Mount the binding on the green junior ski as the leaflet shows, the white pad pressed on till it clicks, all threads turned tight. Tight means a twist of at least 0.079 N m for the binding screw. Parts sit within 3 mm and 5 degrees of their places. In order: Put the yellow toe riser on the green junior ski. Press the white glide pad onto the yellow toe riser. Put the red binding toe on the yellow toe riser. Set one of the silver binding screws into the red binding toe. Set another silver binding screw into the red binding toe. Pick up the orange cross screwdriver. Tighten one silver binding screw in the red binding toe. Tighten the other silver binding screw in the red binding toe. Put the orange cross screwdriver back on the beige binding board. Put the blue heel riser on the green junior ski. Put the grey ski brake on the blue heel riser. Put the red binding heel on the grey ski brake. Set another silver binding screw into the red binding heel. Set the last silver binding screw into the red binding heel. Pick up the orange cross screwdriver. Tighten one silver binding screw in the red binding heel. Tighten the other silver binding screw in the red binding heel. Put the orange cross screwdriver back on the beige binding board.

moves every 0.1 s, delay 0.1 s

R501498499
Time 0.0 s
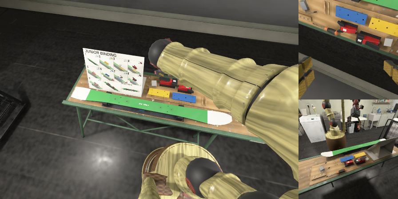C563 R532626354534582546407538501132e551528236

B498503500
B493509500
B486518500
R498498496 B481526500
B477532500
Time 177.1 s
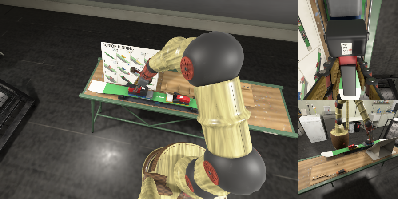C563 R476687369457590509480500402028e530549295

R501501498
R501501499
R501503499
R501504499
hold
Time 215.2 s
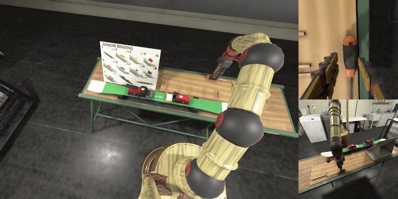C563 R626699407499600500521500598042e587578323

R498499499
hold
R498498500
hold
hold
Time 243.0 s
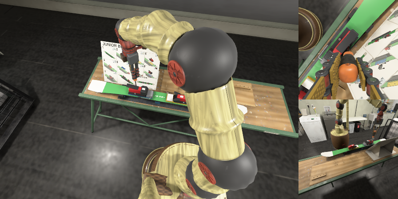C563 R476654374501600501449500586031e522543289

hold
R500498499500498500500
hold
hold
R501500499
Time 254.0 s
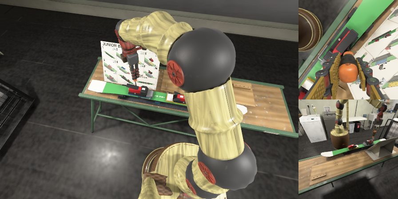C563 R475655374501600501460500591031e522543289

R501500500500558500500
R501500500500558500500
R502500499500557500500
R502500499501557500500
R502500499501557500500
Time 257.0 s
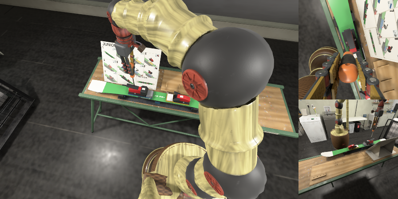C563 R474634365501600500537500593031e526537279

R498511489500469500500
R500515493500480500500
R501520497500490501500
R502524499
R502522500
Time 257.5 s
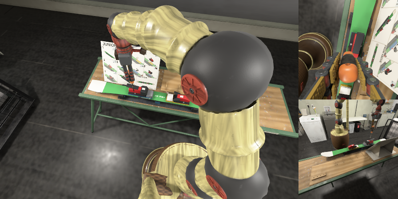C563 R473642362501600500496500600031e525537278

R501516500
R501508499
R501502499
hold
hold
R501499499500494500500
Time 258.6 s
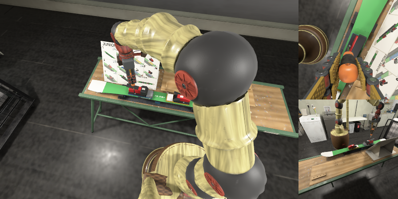C563 R473651363501600500473500596031e524539281

R501501499
R501502499500498500500
R501503499
R501503499
R501502499
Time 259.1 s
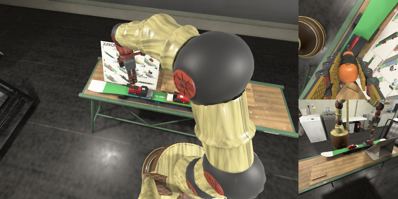C563 R473653364501600501460500592031e523540282

R501502498
hold
hold
R501500499500524500500
R501500500500548500500
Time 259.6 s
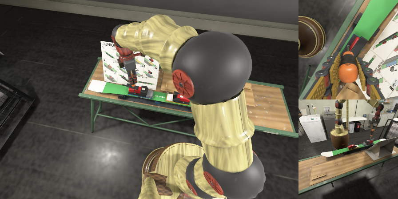C563 R473654364501600501460500592031e523540282

R501500500500557500500
R502500499500558500500
R502500499500559500500
R502500499500559500500
R502500499500558500500
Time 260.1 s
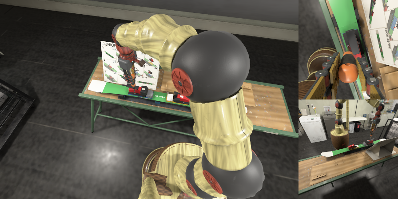C563 R473654365501600499554500584031e523540283

R502500499500558500500
R502500498500559500500
R502500498500559500500
R502500498500559500500
R502500498500558500500
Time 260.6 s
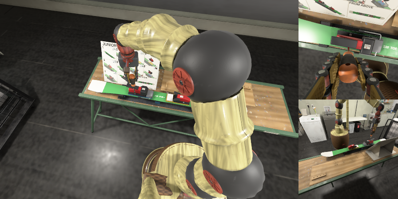C563 R474654365499600499600501492031e523540283

R502500498500558500500
R502500498500559501500
R502500497500559501500
R502500497500559500500
R501500497500558500500
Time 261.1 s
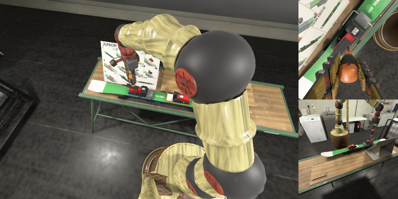C563 R474654365498600500541501409031e524540282

R501500498500558500500
R501500498500558500500
R501500498500555500500
R501498498500535500500
R501496498500509500500
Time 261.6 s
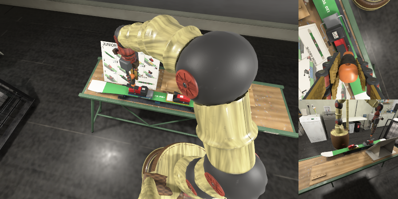C563 R474654364499600502449501414031e524540282

R501496498500478500500
R501496499500454500500
R501497500500443501500
R501498500500442501500
R502498500500442500500
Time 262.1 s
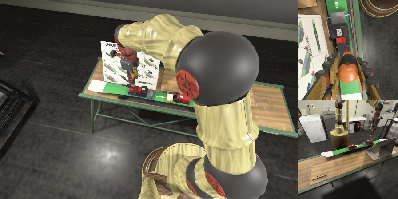C563 R474653364498600501482501402031e525539281

R501498499500442500500
R500498499500442500500
R501498499500441500500
R501498499500441500500
R500498499500442500500
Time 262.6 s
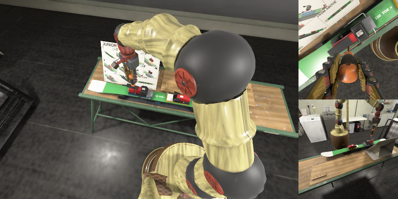C563 R474654364499600499578501438031e524540282

R500498499500442500500
R500498499500441500500
R500498499500441501500
R500498499500442500500
R500498498500442500500
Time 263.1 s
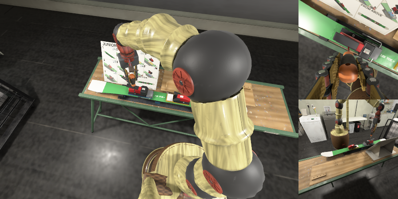C563 R474654364500600499595500530031e523540283

R500498498500441500500
R501498498500441500500
R501497497500441500500
R501498497500442500500
R501498498500442500500
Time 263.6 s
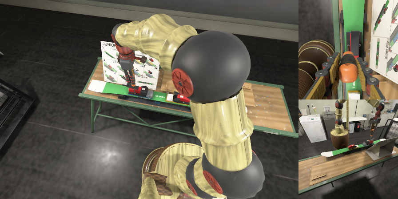C563 R473654364501600500507500600031e523540282

R501498498500441501500
R501498498500445501500
R502500498500466500500
R502502498500491500500
R501501499500522500500
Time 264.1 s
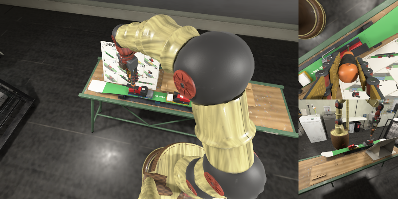C563 R473654364501600501424500565031e523540282

R500500499500546500500
R500500500500557500500
R501500500500559500500
R501500500500559500500
R502500499500559500500
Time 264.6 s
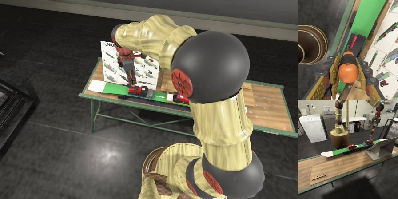C563 R473654364501600500489500599031e523540283

R502500499501559500500
R502500499500559500500
R502500499500559500500
R502500499500559500500
R502500499500559500500
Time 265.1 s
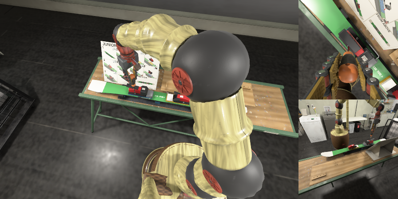C563 R473654365500600499576500565031e523541284

R502500499500559500500
R502500498500559500500
R502500498500559500500
R502500498500560500500
R502500498500560500500
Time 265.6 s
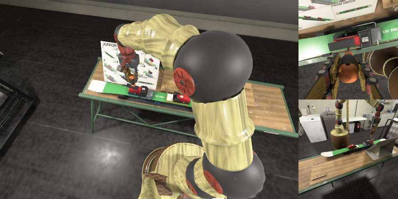C563 R474654365499600500588501453031e524540283

R502500498500559500500
R502500497500559500500
R501500497500559500500
R501500497500559500500
R501500498500559500500
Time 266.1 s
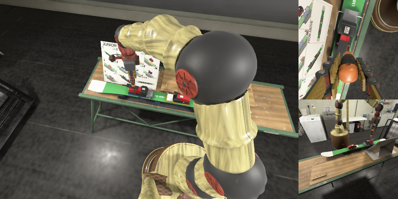C563 R474654364498600501510501401031e524540282

R501500498500555500500
R501500498500535500500
R501500498500513500500
hold
hold
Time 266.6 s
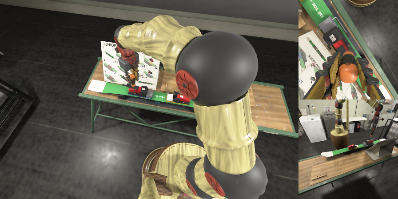C563 R474654364499600502432501427031e524539282

R501498498
R501496498500496500500
R501495499500476500500
R501496499500454500500
R501498500500444500500
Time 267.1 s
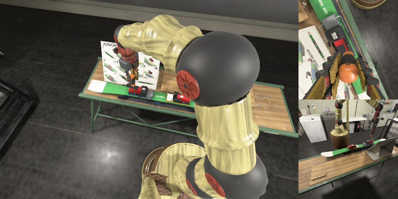C563 R474654364499600502451501413031e525539281

R501498500500442501500
R501498500500442501500
R502498500500442500500
R501498499500441500500
R500498499500441500500
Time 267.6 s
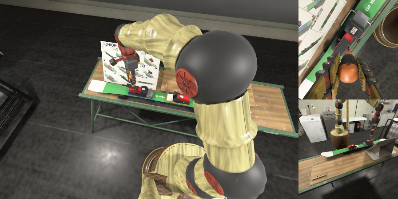C563 R474654364498600500554501416031e524540282

R500498499500442500500
R500497499500442500500
R500497499500441500500
R500498499500441500500
R500498499500441500500
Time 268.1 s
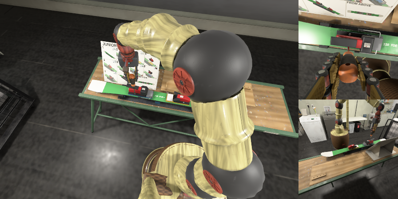C563 R474654365500600499600500509031e524540283

R500498499500442501500
R501498498500442501500
R501498497500441500500
R501498497501441500500
R500498498500442500500
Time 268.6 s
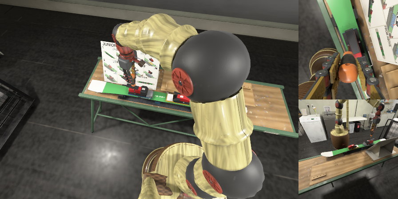C563 R473654364501600499539500592031e523540283

R501498498500442500500
R501498498500441500500
R501498498500441501500
R501498498500445501500
R502500498500466500500
